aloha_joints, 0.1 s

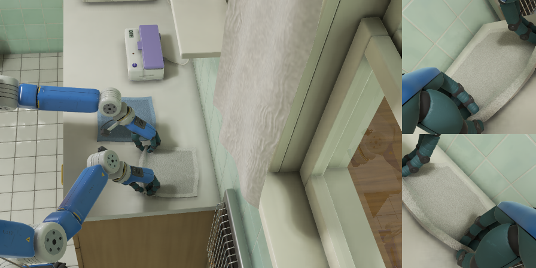R joints 40 2 -56 62 -5 -64 72, 600 67 814, 7 -1 -100, 99 -8 7, 7, tips 17 40 121, 21 60 123, 4 63 124. L joints 22 25 -17 70 41 -46 -17, 641 225 816, 7 -3 -100, -91 41 -7, 10, tips 15 -35 124, 21 -60 125, 4 -60 125. Torso joints 733. Camera 393 -846 2283, 24 58 -78, 96 -27 9
[0.388, 0.430, -0.292, 1.222, 0.711, -0.801, -0.300, 0.11, 0.015, -0.035, 0.124, 0.021, -0.060, 0.125, 0.004, -0.060, 0.125, 0.690, 0.042, -0.975, 1.075, -0.089, -1.125, 1.265, 0.07, 0.017, 0.040, 0.121, 0.021, 0.060, 0.123, 0.004, 0.063, 0.124, 0.733]

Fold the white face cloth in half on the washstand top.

[0.387, 0.430, -0.293, 1.217, 0.712, -0.800, -0.303, 0.00, 0.016, -0.049, 0.119, 0.020, -0.050, 0.123, 0.004, -0.053, 0.123, 0.691, 0.041, -0.974, 1.073, -0.086, -1.126, 1.263, 0.00, 0.017, 0.044, 0.120, 0.021, 0.056, 0.122, 0.004, 0.060, 0.124, 0.733]
